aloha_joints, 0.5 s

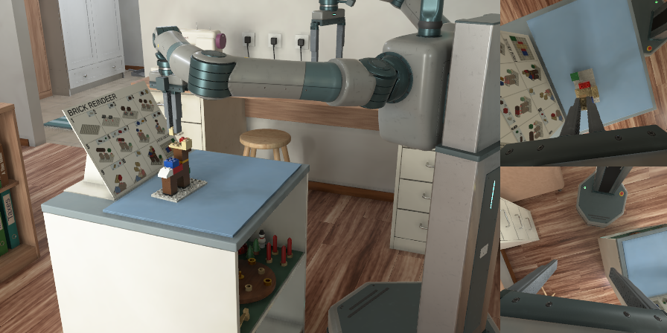R joints 117 33 -89 110 -64 97 -102, 507 -127 330, 0 0 -100, 0 100 0, 128. L joints 111 69 -103 94 98 -96 126, 563 516 203, -1 0 -100, -98 -19 1, 14. Torso joints 591. Camera -719 1439 685, 67 -65 -36, -70 -72 -2
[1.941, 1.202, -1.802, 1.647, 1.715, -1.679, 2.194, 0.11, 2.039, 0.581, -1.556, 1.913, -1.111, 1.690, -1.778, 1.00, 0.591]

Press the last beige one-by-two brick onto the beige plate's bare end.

[1.897, 1.190, -1.809, 1.638, 1.693, -1.627, 2.290, 0.00, 2.039, 0.581, -1.556, 1.914, -1.110, 1.690, -1.778, 1.00, 0.591]
